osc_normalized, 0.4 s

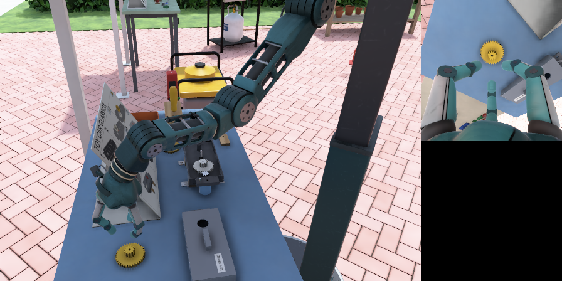R 295 558 115, 0 0 -100, -66 -75 0, 44, tips 0 -30 152, 26 15 152, -26 15 153. Base. Camera -162 962 727, 41 -74 -54, -87 -50 1

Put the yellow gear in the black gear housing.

[0.001, 0.003, -0.229, 0.000, 0.000, 0.000, 0.40, 0.000, 0.000, 0.000, 0.000, 0.000, 0.000, 0.000, 0.000, 0.000, 0.000, 0.000, 0.000]
